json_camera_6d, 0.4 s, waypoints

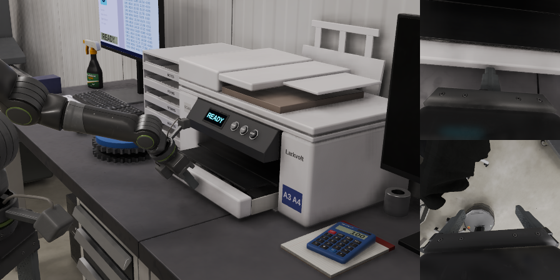R -228 203 591, -1 95 32, -27 31 -91, 110. L -45 113 1437, 50 64 58, 55 28 -79, 0. Camera 614, 1 -95 -32
{"right": {"position": [-0.228, 0.203, 0.591], "rotation": [0.963, 0.094, -0.251, -0.268, 0.309, -0.913], "gripper": 0.110}, "left": {"position": [-0.045, 0.113, 1.437], "rotation": [0.663, -0.717, 0.215, 0.553, 0.276, -0.786], "gripper": 0.000}}

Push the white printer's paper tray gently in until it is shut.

{"right": {"position": [-0.229, 0.203, 0.590], "rotation": [0.963, 0.093, -0.252, -0.268, 0.309, -0.912], "gripper": 0.110}, "left": {"position": [-0.037, 0.111, 1.441], "rotation": [0.662, -0.718, 0.215, 0.553, 0.275, -0.786], "gripper": 0.001}}
